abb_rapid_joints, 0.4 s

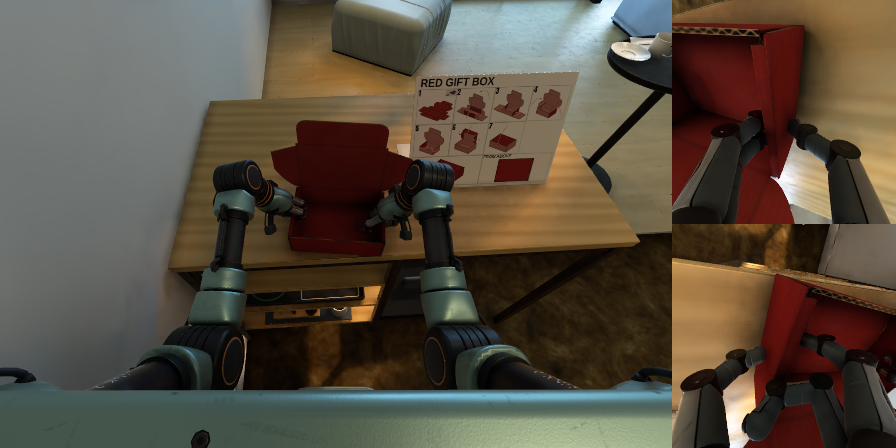R joints 18 -9 84 9 -93 -100, 546 -105 863, 15 31 -94, -26 93 27, 14, tips 0 -27 138, 12 23 145, -12 -16 78. L joints 18 -8 84 12 -85 -92, 577 108 871, 29 -34 -90, 12 94 -32, 4, tips 0 11 145, 12 -10 147, -12 -11 146. Torso joints 784. Base. Head 0 57. Camera 117 1 1533, 54 0 -84, 0 -100 0
T_ROB_R: MoveAbsJ [18.2,-8.9,84.4,9.5,-93.0,-100.2], vmax, fine, tool0;
T_ROB_R: g_MoveTo 13.6;
T_ROB_R: Set_thumb [0.0,-26.8,138.2];
T_ROB_R: Set_index [11.5,23.3,144.7];
T_ROB_R: Set_middle [-11.5,-15.5,78.5];
T_ROB_L: MoveAbsJ [18.2,-7.7,84.2,12.2,-84.9,-91.8], vmax, fine, tool0;
T_ROB_L: g_MoveTo 4.3;
T_ROB_L: Set_thumb [0.0,11.0,144.8];
T_ROB_L: Set_index [11.5,-9.7,146.5];
T_ROB_L: Set_middle [-11.5,-11.1,146.1];
Set_torso [784.2];
Set_base [0.0,0.0,0.0];
Set_head [-0.1,57.2];

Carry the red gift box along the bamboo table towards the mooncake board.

T_ROB_R: MoveAbsJ [18.6,-8.7,85.6,10.4,-96.0,-99.4], vmax, fine, tool0;
T_ROB_R: g_MoveTo 11.0;
T_ROB_R: Set_thumb [0.0,-24.9,137.9];
T_ROB_R: Set_index [11.5,24.3,145.1];
T_ROB_R: Set_middle [-11.5,-18.0,89.5];
T_ROB_L: MoveAbsJ [17.9,-7.7,84.8,12.4,-85.2,-91.8], vmax, fine, tool0;
T_ROB_L: g_MoveTo 0.0;
T_ROB_L: Set_thumb [0.0,-10.9,133.4];
T_ROB_L: Set_index [11.5,6.6,138.8];
T_ROB_L: Set_middle [-11.5,6.7,137.3];
